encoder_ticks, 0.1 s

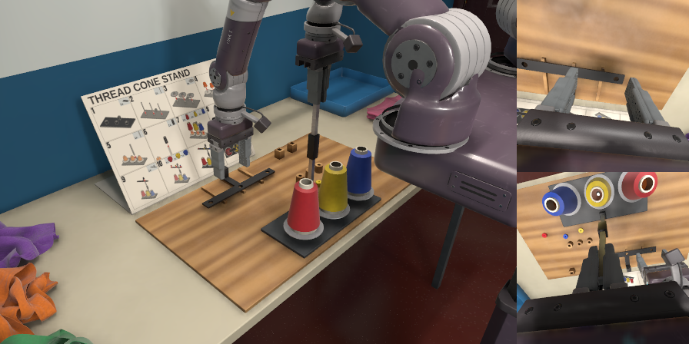R joints -38 14 36 92 0 39 38, 357 47 300, -1 0 -100, -1 100 0, 9. L joints -2 53 23 81 -1 24 2, 487 178 126, -1 0 -100, 0 100 0, 68. Torso joints 861. Base. Camera -178 746 656, 61 -59 -53, -70 -71 0
1610,2209,2452,3091,2050,2489,2480,9,2030,2652,2305,2972,2042,2316,2072,68,861,0,0,2048

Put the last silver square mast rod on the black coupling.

1610,2211,2453,3091,2050,2489,2480,36,2031,2653,2304,2969,2043,2320,2070,36,861,0,0,2048
